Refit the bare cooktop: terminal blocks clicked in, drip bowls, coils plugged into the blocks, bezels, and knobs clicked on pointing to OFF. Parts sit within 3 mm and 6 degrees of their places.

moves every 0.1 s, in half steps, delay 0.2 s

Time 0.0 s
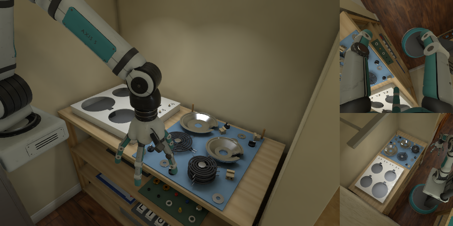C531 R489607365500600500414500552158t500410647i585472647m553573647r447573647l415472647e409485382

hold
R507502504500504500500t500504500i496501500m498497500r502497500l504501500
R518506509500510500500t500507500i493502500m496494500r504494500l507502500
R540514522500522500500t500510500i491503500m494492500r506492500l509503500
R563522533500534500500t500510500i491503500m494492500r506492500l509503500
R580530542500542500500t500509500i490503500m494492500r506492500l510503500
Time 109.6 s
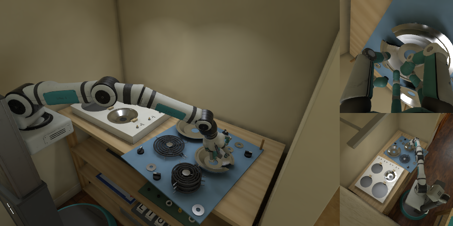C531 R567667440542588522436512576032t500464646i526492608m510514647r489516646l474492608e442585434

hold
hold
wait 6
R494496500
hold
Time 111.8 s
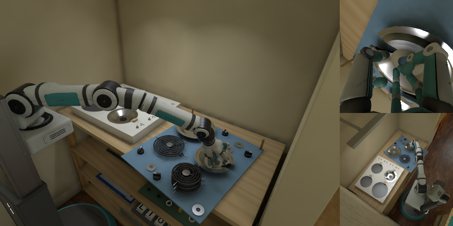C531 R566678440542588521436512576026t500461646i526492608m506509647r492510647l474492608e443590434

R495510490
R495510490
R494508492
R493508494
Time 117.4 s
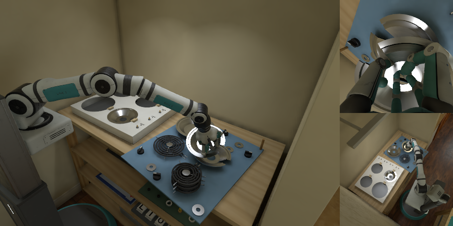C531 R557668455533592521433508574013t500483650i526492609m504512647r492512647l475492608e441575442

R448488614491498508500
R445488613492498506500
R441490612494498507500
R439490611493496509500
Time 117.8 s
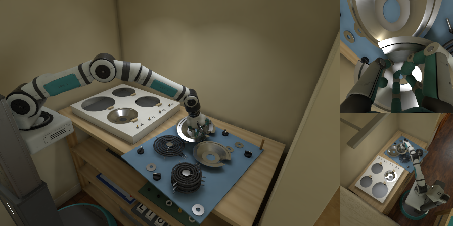C531 R546667481528595515431509572013t500483650i526492609m504512647r492511647l474492608e436567455

R435490610493496509500
R432490607492498506500
R428490604492498506500
R424490603494496507500
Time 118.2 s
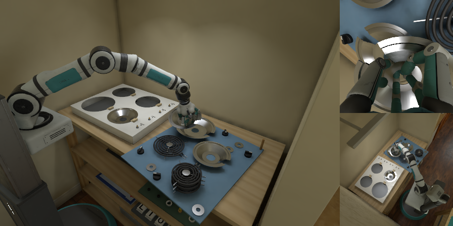C531 R533665506523597510429509570013t500483650i526492609m504512647r492511647l474492608e431562468

R424490603494496507500
R421490600492498506500
R418490597492498506500
R415490594494498507500
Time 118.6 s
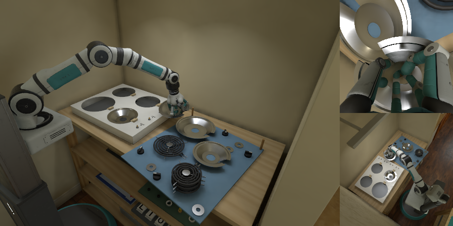C531 R518664529519598505427511567013t500483650i526492609m504512647r492511647l474492608e425560480

R413490592494498507500
R413492592492496506500
R413492592492496506500
R414494590494498507500
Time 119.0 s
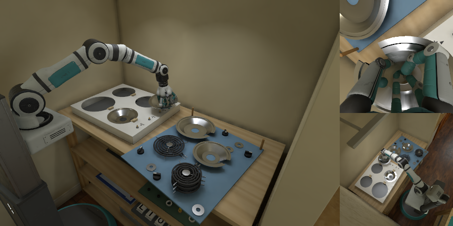C531 R499662550514599499426511566013t500483650i526492609m504512647r492511647l474492608e417560491

R417498584494498507500
R429504573494498505500
R444510557494498505500
R465514536
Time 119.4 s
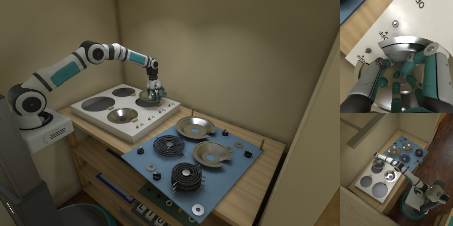C531 R481662570510599494424512564013t500483650i526492609m504512647r492511647l474492608e410565502

R483516516
R495510503
hold
hold
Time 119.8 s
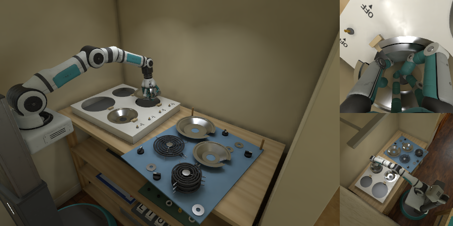C531 R472665579509599491423513563013t500483650i526492609m504512647r492511647l474492608e407572507

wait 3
R501498496
hold
R501498496
hold
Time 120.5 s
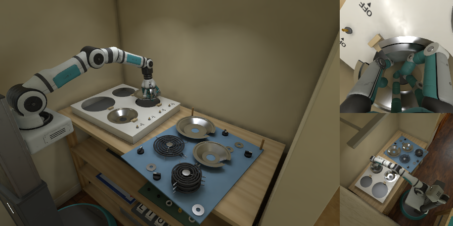C531 R472666579508599491423512563013t500483650i526492609m504512647r492511647l474492608e407572507

hold
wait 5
R499510498r501499500
R499524498499498502500t500513494m500491496
R499532498499496502500
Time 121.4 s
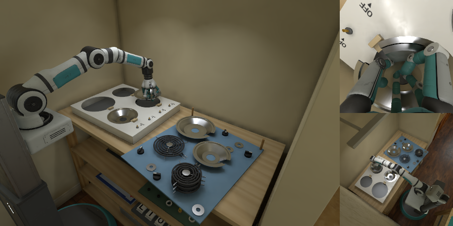C531 R472666579508599491423512563013t500483650i526492609m504512647r492511647l474492608e407572507

R499534498500496500500r501496498
R499534498500498500500m499490495r500496498
R499530498500498500500
R499524498
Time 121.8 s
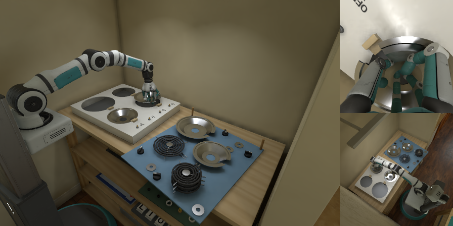C531 R472673579508599491422512561014t500483650i526492609m504513648r492513648l474493608e408576508

R499520498
R499516498
R499514498
R499508498
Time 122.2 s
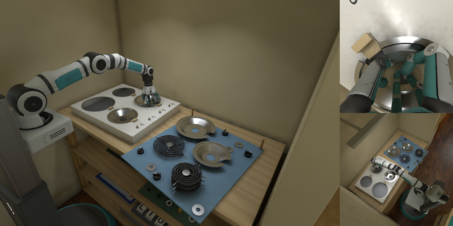C531 R472679579508599490421512560014t500483650i526492609m504513647r492513648l474493608e408580509

R501504498
hold
R499500498
hold
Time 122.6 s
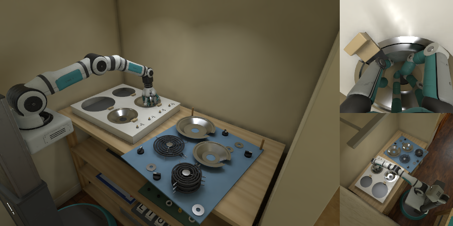C531 R472681579508599491421512560014t500483650i526492609m504513647r492513648l474492608e409582509

hold
Rt500498500m501501500r497500500
hold
Rt500498500m501501500
Rt500498500m502501500r497500500
Rt500498500
Rt500498500m502501500
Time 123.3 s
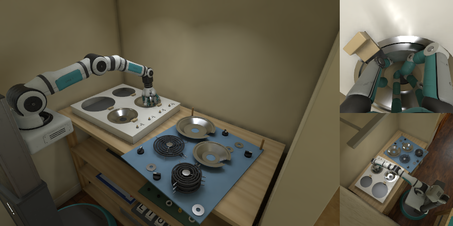C531 R472681579508599491421512560018t500479651i526492609m505514647r491513647l474492608e409582509

Rt500498500m503500501
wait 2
Rt500495499m501500500r497502500
R499500498r496502500
R499498498t500495499m501499500r495501500
R498496499t500495499r495501500
R498494499t500496499m502500501r495501500
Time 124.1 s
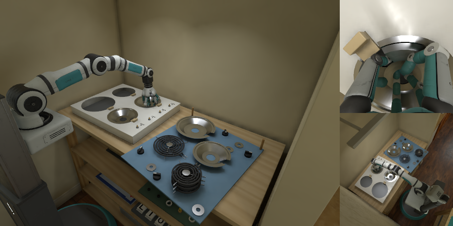C531 R472681579508599491421512560023t500474650i527492609m505514647r491514647l474492609e409582510

R498492501t500496499m503500501r496502500
R498490501
R498488499t500495499m499500500r504500501
R499484498t500494499r505500500
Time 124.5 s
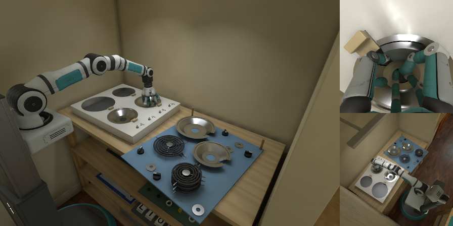C531 R471681580508599491421512560028t500468649i527492610m506514648r487514646l474492609e408582510

R499482498t500493500r504499500
R499486498t500498500m502499499r501499500
Rt500503499m503500500r499500500
Rt500505499m504500500r499500500
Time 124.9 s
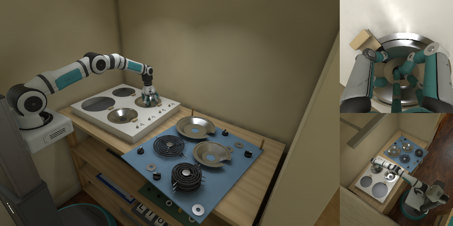C531 R471678580508599491421512560031t500462648i527492610m505514648r490515647l474492609e408580509

Rt500504499m502500500
R499486498t500503500
R499468498t500502500m501500499
R506444487
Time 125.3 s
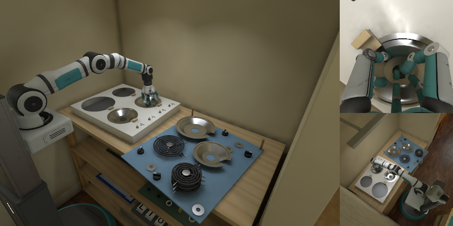C531 R471677580508599491421512560030t500465647i527492610m509514647r489515647l474492609e408580509

R516426473502500499500
R534430447505502497500
R550448419508502494500
R562472401509502492500
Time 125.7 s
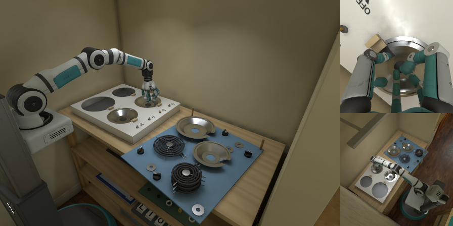C531 R473667578509599491421512560029t500467647i527492610m509513646r489515647l474492609e407571507

R568490393509502492500
R571502391509504492500
R571504391510504493500
R568504393510502493500
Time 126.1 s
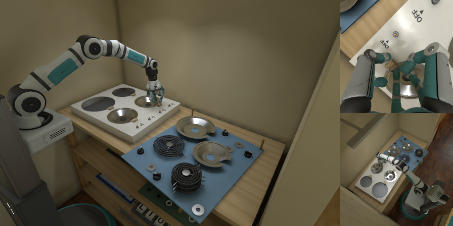C531 R486660558514599497423512562029t500467647i527492610m510513646r489515647l474492609e411556495

R568502393509502490500
R569502391509504490500
R567504390510504493500
R568504393510502493500
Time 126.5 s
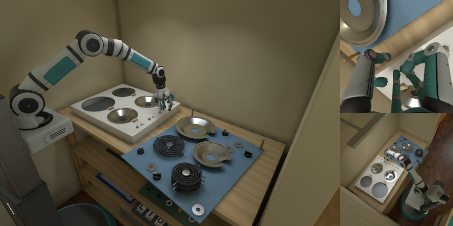C531 R501661535520598505425512565029t500467647i527492610m510514646r489515647l474492609e416549482

R568504393509502490500
R568506393509504490500
R568504393511504491500
R568504393510502493500
